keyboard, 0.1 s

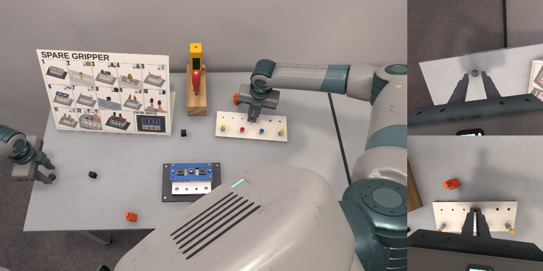R 188 1020 580, 0 100 0, 97 0 -24, 7. L -507 1017 358, 0 100 0, -2 0 100, 39. Base. Camera 1053, 1 90 44, 100 -1 0

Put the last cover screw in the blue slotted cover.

R> d1 r9 x7
